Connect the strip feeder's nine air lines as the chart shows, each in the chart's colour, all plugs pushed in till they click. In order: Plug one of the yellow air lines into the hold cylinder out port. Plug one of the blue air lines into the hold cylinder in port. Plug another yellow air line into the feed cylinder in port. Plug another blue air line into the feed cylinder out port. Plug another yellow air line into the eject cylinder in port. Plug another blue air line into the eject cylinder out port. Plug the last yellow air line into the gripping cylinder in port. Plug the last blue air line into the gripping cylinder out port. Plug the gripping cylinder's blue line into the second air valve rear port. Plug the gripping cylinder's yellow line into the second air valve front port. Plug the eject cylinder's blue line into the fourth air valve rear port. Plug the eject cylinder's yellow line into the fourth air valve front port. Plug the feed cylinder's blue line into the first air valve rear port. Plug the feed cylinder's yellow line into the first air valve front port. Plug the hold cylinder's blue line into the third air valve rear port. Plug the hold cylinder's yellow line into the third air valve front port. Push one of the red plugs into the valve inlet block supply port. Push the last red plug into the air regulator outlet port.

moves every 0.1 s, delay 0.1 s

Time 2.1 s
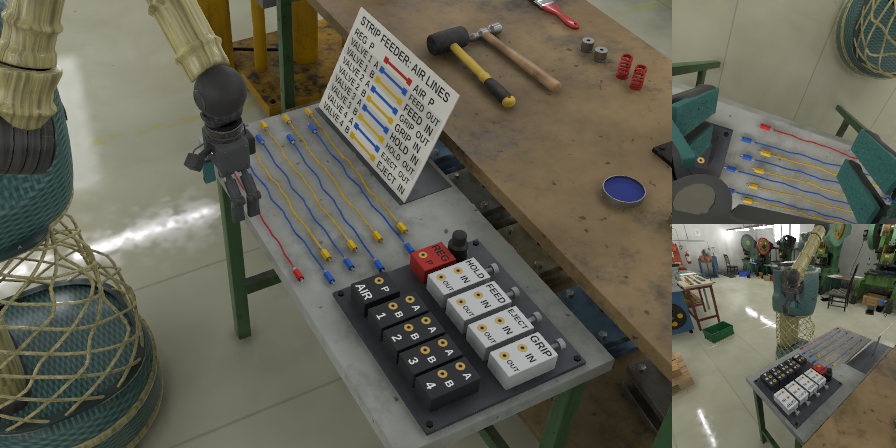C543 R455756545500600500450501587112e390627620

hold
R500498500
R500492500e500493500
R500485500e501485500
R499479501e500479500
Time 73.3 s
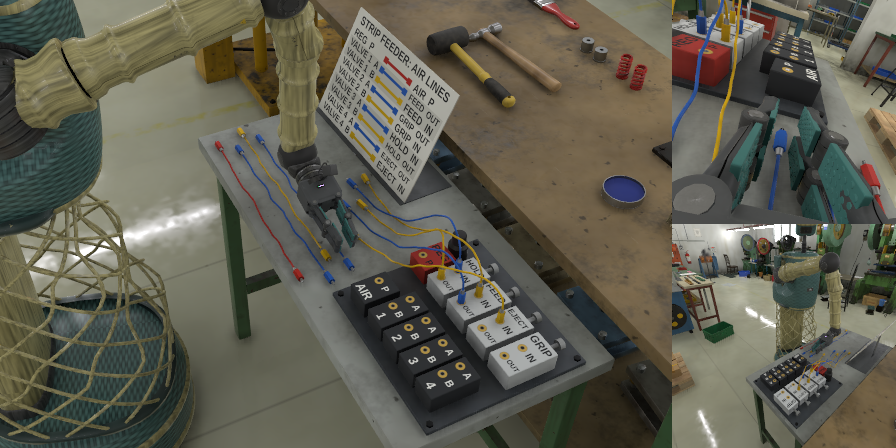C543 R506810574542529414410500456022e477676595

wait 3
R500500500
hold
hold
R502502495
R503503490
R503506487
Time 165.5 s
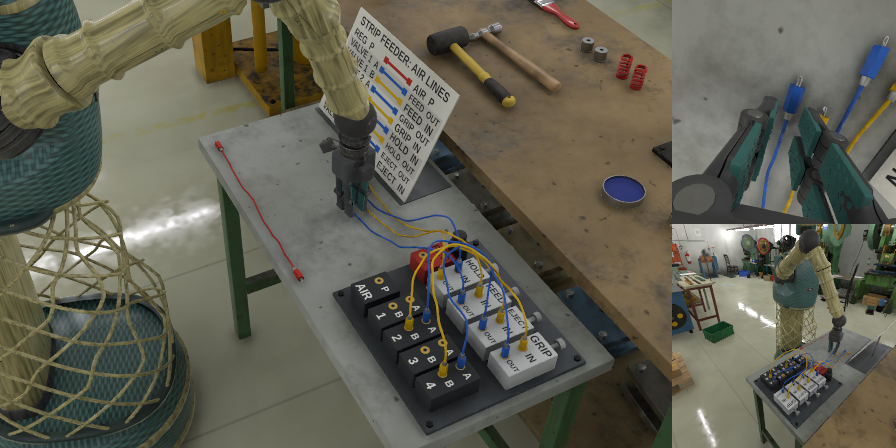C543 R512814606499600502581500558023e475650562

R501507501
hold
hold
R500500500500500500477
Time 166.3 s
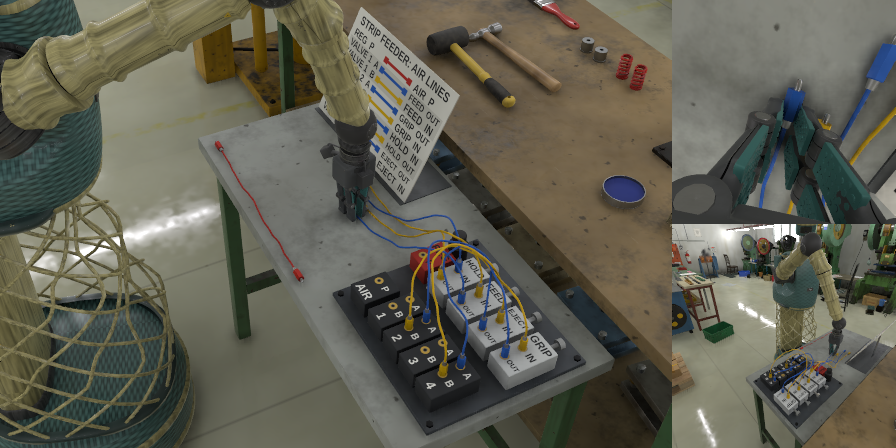C543 R512818607499600502581500558013e476653564

hold
R500496499
R501492498
R503485495501498499500e496490487
R504481491501496498500e494486483
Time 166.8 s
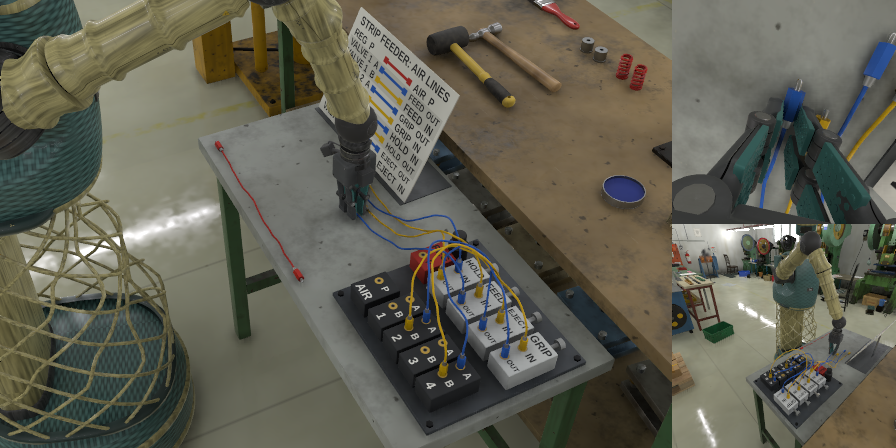C543 R512815606499600502581500559013e476652563

R505477485502493496500e490481481
R505477481503490493500e488478479
R506478478504488491500
R506479475504486490500
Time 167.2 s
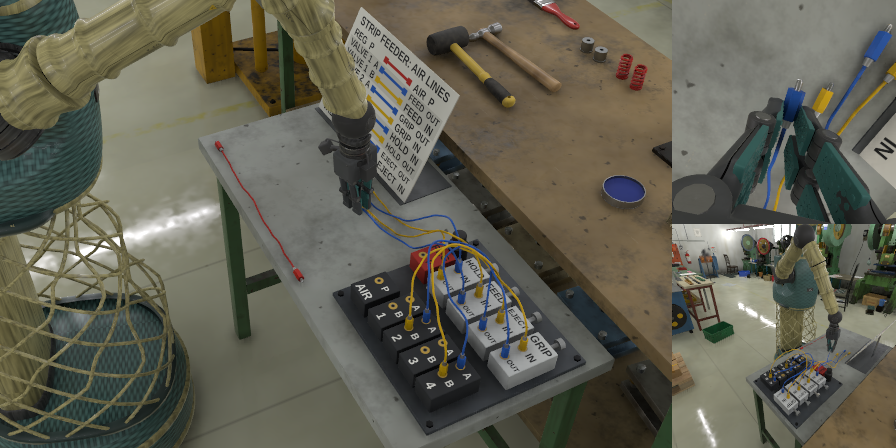C543 R515806599507600506573491568013e471644555

R506480474504485490500
R505480474505484490500
R505480474505484490500
R506480473505485489500
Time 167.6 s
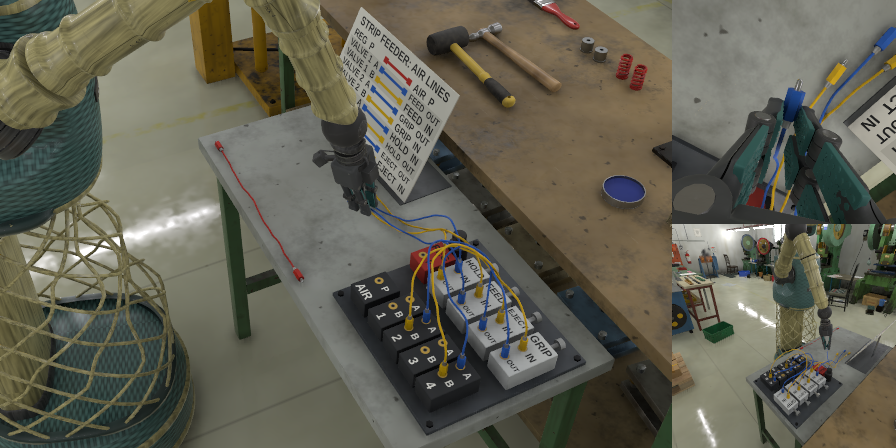C543 R517797588520597516553476581013e465634545

R506480474504485489500
R505479475504484490500
R505479475505484490500
R505481472505485489500
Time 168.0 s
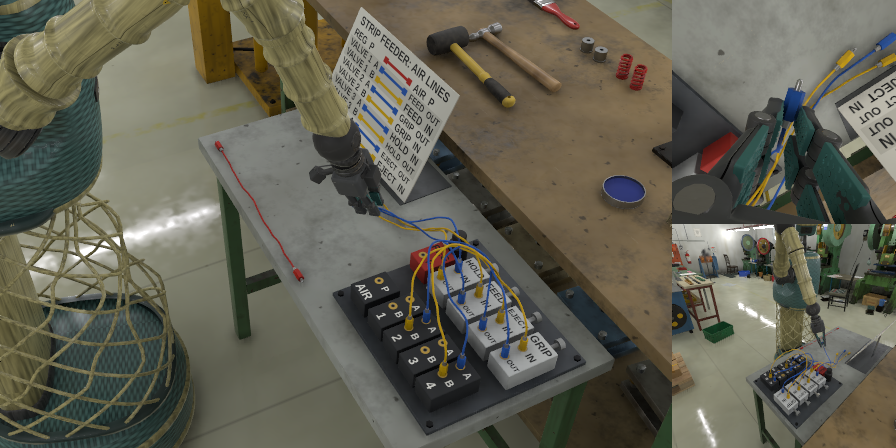C543 R519788577529591528528464589013e459628531

R506482472504485489500e483501446
R505485473503486489500e484505448
R506491469502487487500e489498478
R506497465500487486500e495492506
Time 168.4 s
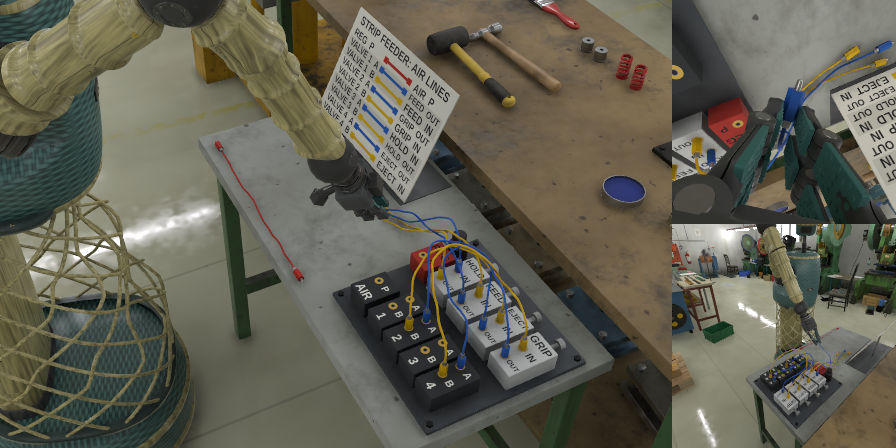C543 R521781564537584541501456590013e451628507

R507500464498488485500e500494512
R507502463497490484500
R507505460497490484500
R507506460497490484500
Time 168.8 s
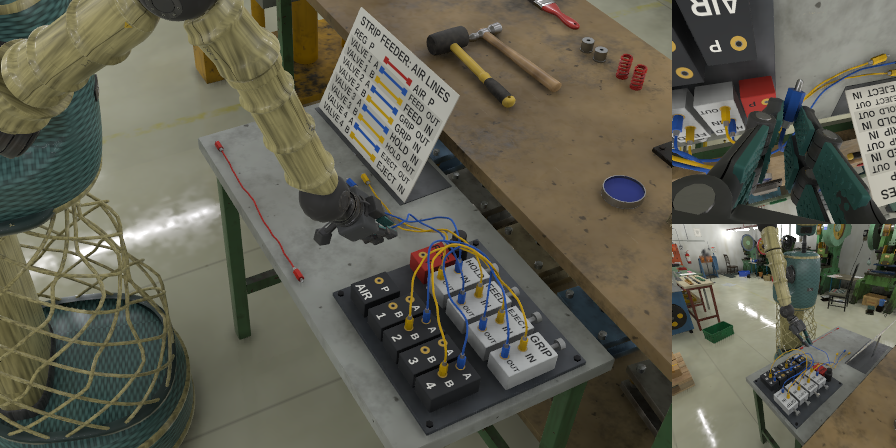C543 R524781548548575546475461589013e450627508

R507506462497490484500
R506506463498490484500
R506506468498492483500
R507508475498495483500
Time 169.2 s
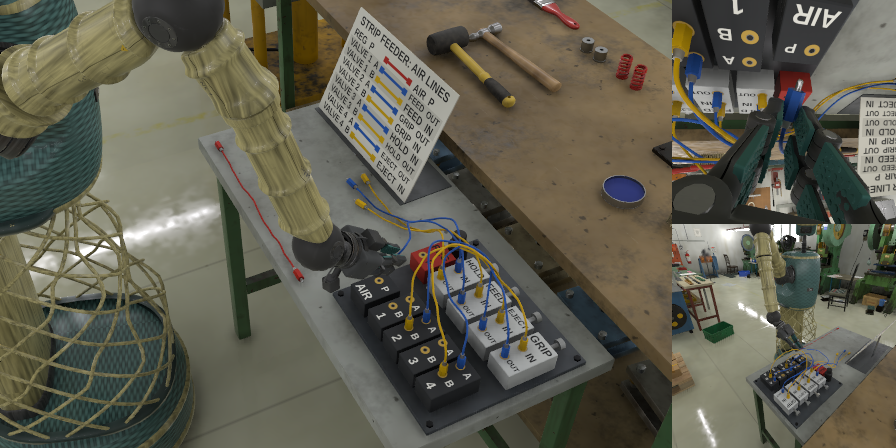C543 R527784531557564551454473585013e451633500

R508510486499499483500
R508511497500502482500
R508512503501505481500
R509513506502507482500
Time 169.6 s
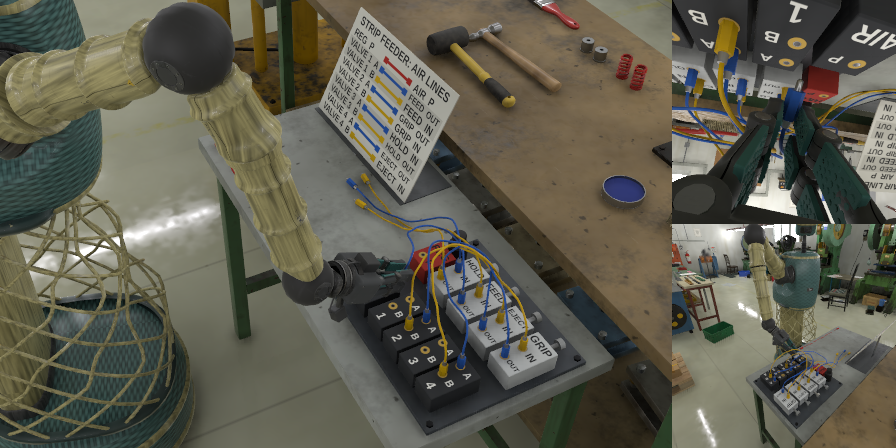C543 R530788526572548550448488585013e454643491

R508512507501507483500
R507510506501506486500
R505507506501504490500
R502504505501502494500
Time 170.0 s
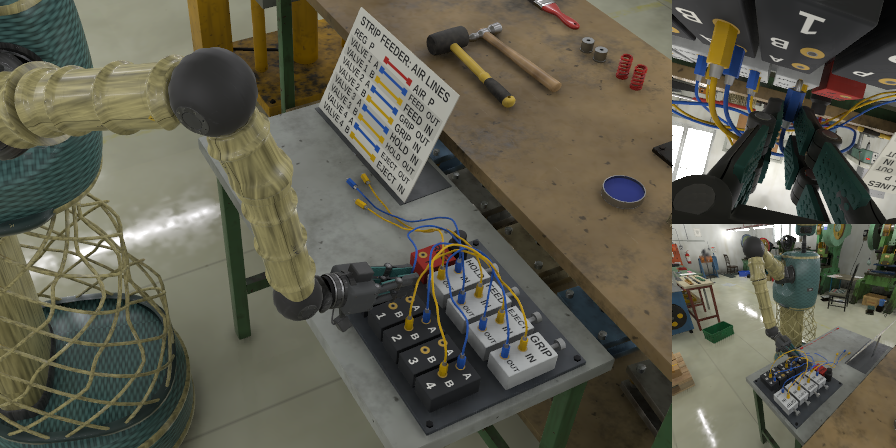C543 R534793528585530543455498589013e461657488

R500502503500501497500
hold
hold
R500499500
R501499501501500499500
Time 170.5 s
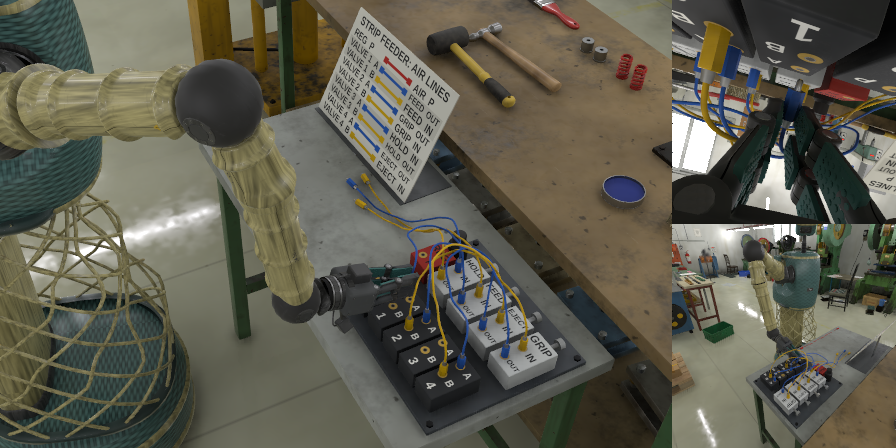C543 R534794529587526542456500590013e463661487

R504500503504499493500
R506502503507499487500
R504506502507500487500
R501507500506500489500
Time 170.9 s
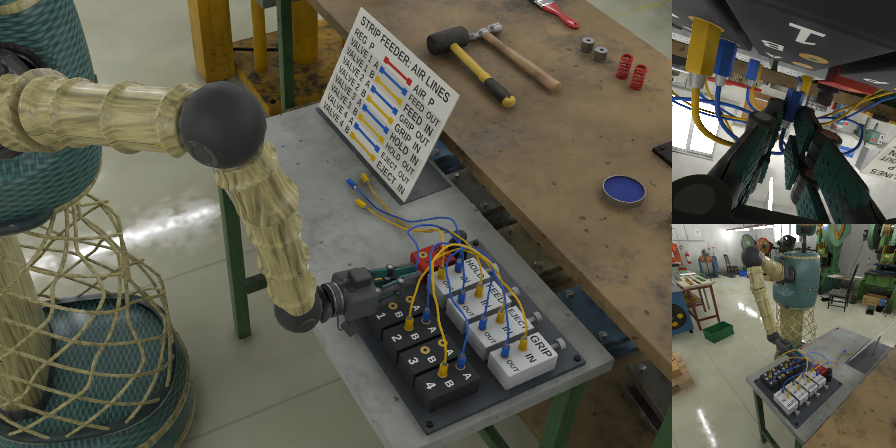C543 R536795529589513544456500590013e464668484

R499506501503500493500
R498505501
R499505500
R499505500
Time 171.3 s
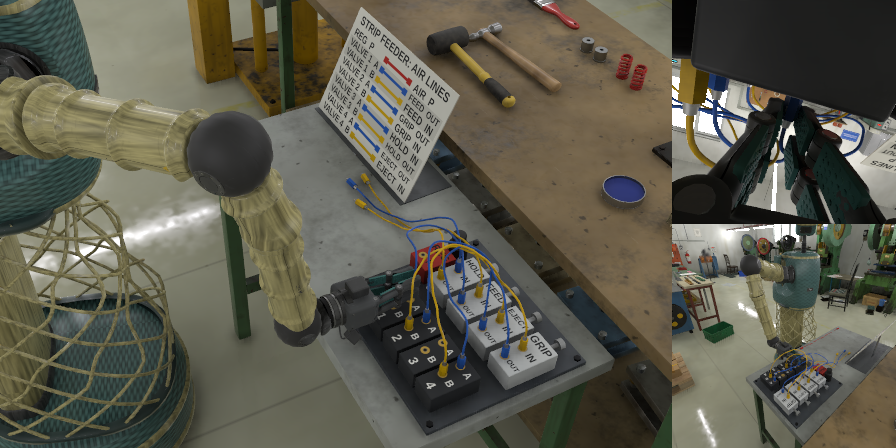C543 R536797529590504544456500590013e466678481

R499507500
R500508501
R500508501
R500509501
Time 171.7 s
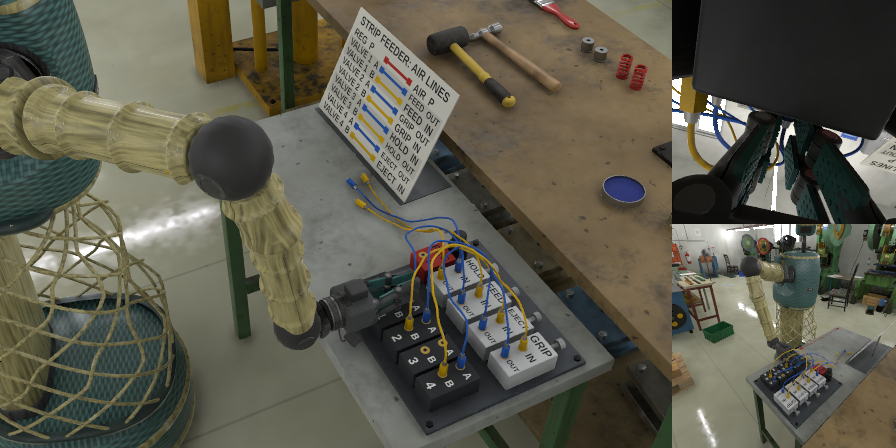C543 R536799529590502544456500590013e466680481

hold
R499508500
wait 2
R498507500
R498507499
R497507499
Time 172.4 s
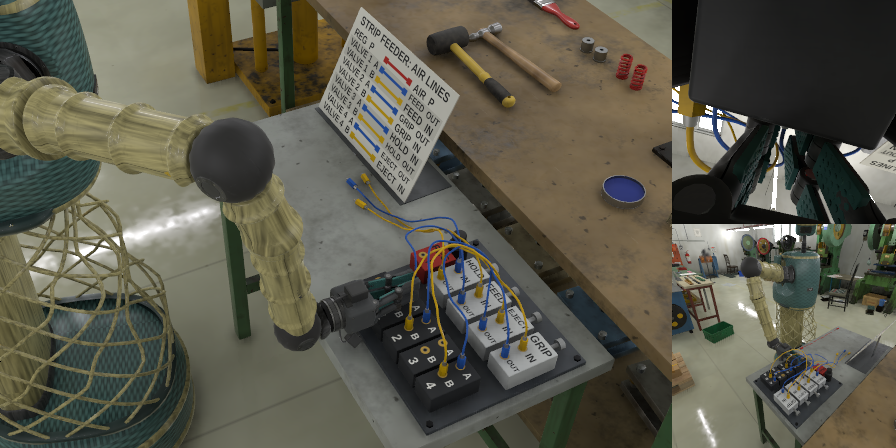C543 R536799529590501544456501590013e467681481

R496507498
R496508498
R496508498
hold
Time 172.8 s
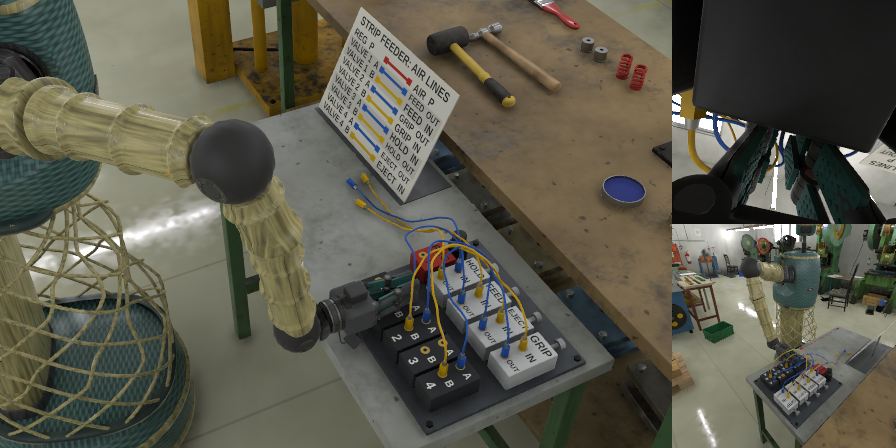C543 R536800529590502544456500590013e467682481

R498505499
hold
hold
R498502499
R498500500499500502510
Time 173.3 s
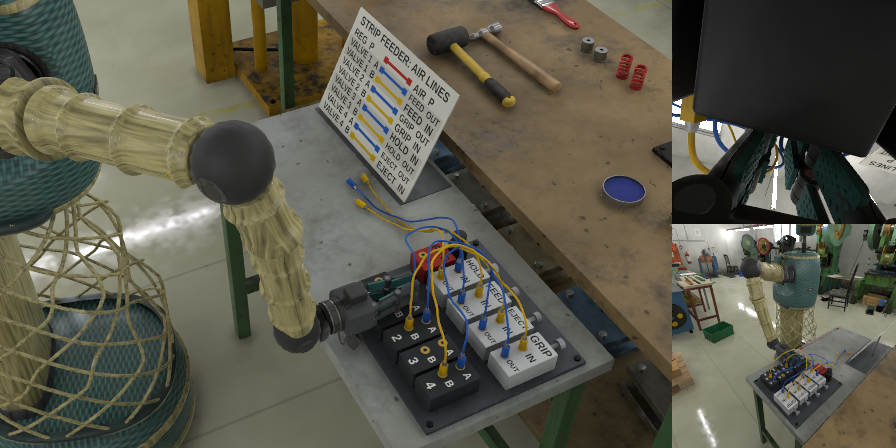C543 R535800529590502544456500590013e467682481

R498500500500500502509
hold
hold
R500499501499500500500
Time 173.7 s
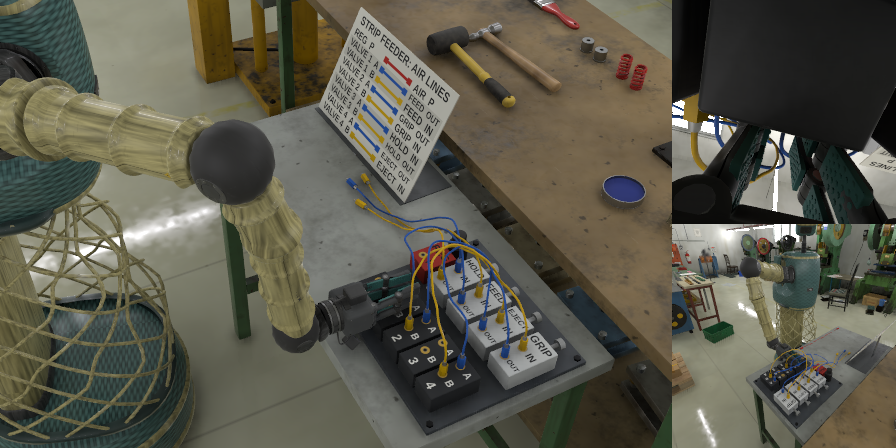C543 R535800529590503544456499590023e466681481

R497498499
R492497496
R484495493e491495489
R478492490500500501500
